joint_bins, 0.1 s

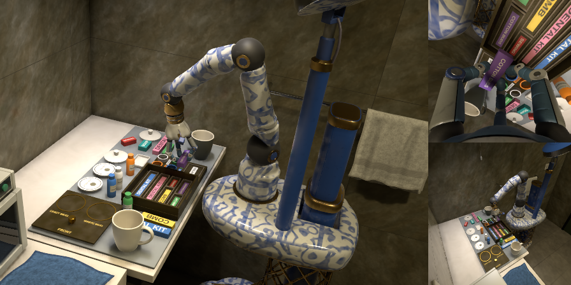R joints -50 14 -57 128 7 55 -11, 347 -26 950, -19 -8 -98, 98 -1 -19, 27, tips 0 -27 146, 15 12 144, -15 12 144. Torso joints 517. Base. Camera -69 1313 1798, 19 -85 -48, -95 -28 11

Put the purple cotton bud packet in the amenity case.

123 132 134 132 133 124 136 22 128 128 128 128 128 128 128 128 128 128 128 128 128
